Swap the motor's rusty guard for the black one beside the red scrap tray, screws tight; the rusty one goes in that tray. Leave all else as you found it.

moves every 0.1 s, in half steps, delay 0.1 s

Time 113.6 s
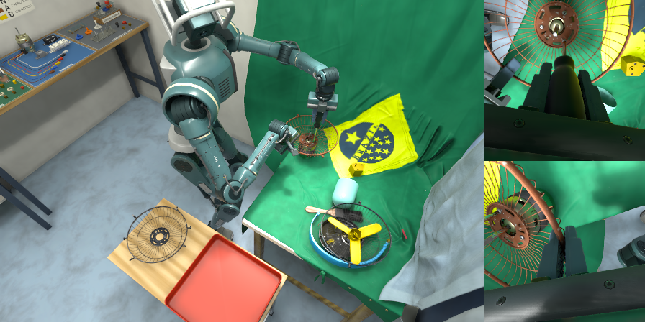C552 R549746460536589529431546445005e482717388 L573717472500600500598500480029e545678540

hold
L500496500500536500500
L500490500500576500500e508468509
L500490500500600500500
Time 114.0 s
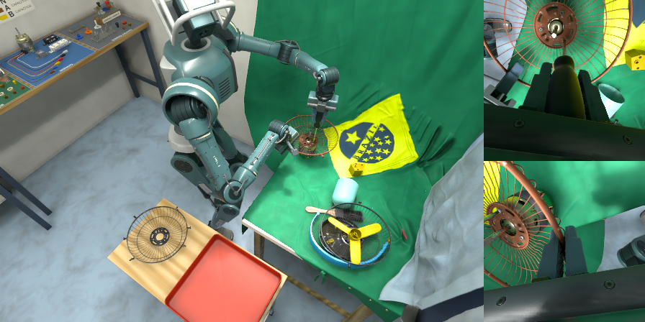C552 R549746460536589529431546445005e482717388 L573716472500600500592500461029e545677540

L500494500500610500500
L500498500498616499500
L500498500498618499500
L500500500499618497500
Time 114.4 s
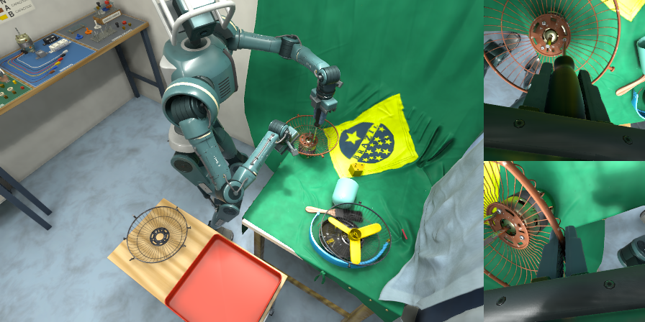C552 R549746460536589529431546445005e482716388 L574715472499600500533500406029e546671541

L500500500499618497500
L500500500501618498500
L500498500500618500500
L500498500500618500500
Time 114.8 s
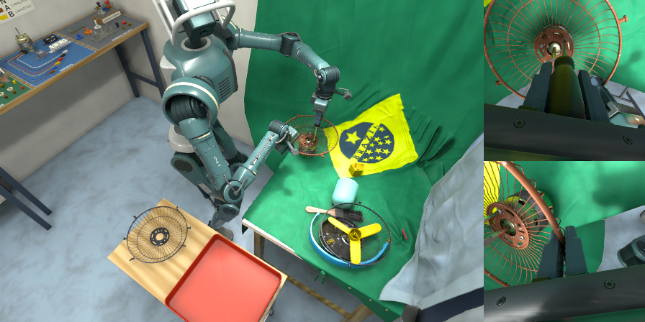C552 R549746460536589529431546445005e482716388 L574715472500600500447500415029e547669542

L500500500499618497500
L498500499498620499500
L498498499500620500500
L500498500501618498500
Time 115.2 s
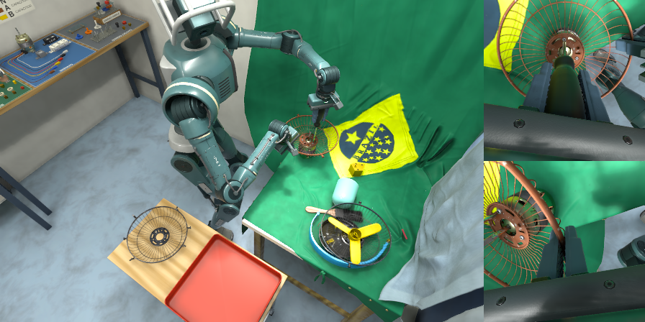C552 R549746460536589529431546445005e482716388 L574715472500600500401500489029e547666542

L498500499501618498500
L500500500500618500500
L500498500500618500500
L500498500498618499500
